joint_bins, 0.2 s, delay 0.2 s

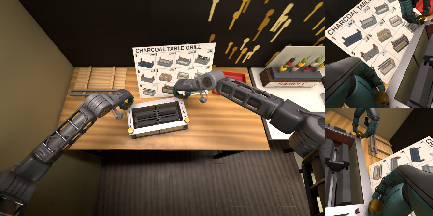R joints 68 33 -93 73 99 -36 -37, 600 -91 130, 1 2 -100, 41 91 3, 23, tips 15 26 125, 24 64 126, 6 63 126, -10 40 66. L joints 23 41 -42 102 35 -55 17, 544 181 129, 2 -1 -100, -91 42 -2, 23, tips 15 -26 125, 24 -64 126, 7 -64 127, -10 -40 66. Torso joints 724. Base. Head 1 66. Camera 219 1 825, 40 0 -91, 1 -100 0

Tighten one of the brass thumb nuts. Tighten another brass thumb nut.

130 129 124 132 119 134 146 10 130 141 121 127 121 125 127 121 125 128 128 127 130 130 127 127 135 130 120 12 130 119 122 128 134 126 128 133 125 128 128 127 128 128 128 128 128 128
